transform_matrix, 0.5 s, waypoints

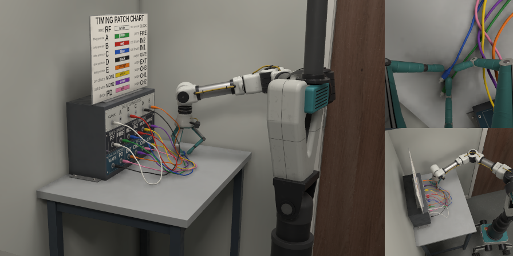R 644 -425 -17, 1 -1 -100, 75 66 0, 23, tips 0 -18 168, 16 9 168, -16 9 167. Base. Camera -414 1269 656, 50 -83 -26, -85 -52 2
matrix: -0.663 0.748 0.008 0.644 0.748 0.663 -0.006 -0.425 -0.010 0.002 -1.000 -0.017; gripper: 0.023; thumb: 0.000 -0.018 0.168; index: 0.016 0.009 0.168; middle: -0.016 0.009 0.167
base: 0.000 0.000 0.000

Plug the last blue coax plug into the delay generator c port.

matrix: -0.663 0.749 0.003 0.643 0.749 0.663 -0.005 -0.427 -0.006 -0.001 -1.000 -0.018; gripper: 0.013; thumb: 0.000 -0.013 0.168; index: 0.011 0.007 0.168; middle: -0.012 0.007 0.168
